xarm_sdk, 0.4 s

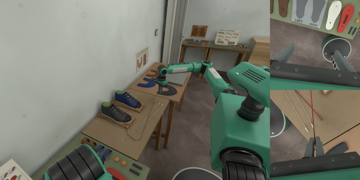R 536 -423 136, 1 1 -100, 86 -50 0, 5. L 456 532 368, 0 0 -100, 0 -100 0, 110. Base. Camera 314 599 817, 35 -76 -54, -91 -41 -2
right.set_servo_cartesian([535.7, -423.4, 136.1, 179.9, -0.9, 59.7])
right.set_gripper_position(42)
left.set_servo_cartesian([455.6, 532.3, 367.7, 179.9, 0.2, 0.0])
left.set_gripper_position(850)
base.move(0.0, 0.0, 0.0)

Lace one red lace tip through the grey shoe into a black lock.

right.set_servo_cartesian([477.9, -501.5, 197.7, 180.4, -0.7, 41.8])
right.set_gripper_position(0)
left.set_servo_cartesian([455.4, 532.3, 367.7, 179.9, 0.1, 0.0])
base.move(0.0, -0.2, 0.0)
